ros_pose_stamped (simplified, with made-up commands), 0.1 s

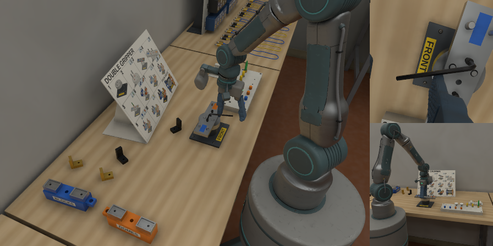R 388 -131 971, 1 1 -100, 98 22 1, 72. Base. Camera 11 661 1695, 42 -61 -67, -81 -59 3
pose: {position: {x: 0.3878, y: -0.1305, z: 0.9708}, orientation: {x: 0.625, y: 0.780, z: 0.006, w: 0.002}}
gripper: {position: 0.0717}
base: {forward: 0.0000, left: 0.0000, turn_left: 0.000}

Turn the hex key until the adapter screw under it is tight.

pose: {position: {x: 0.3636, y: -0.0957, z: 0.9708}, orientation: {x: 0.625, y: 0.781, z: 0.002, w: 0.001}}
base: {forward: 0.0002, left: -0.0001, turn_left: 0.000}
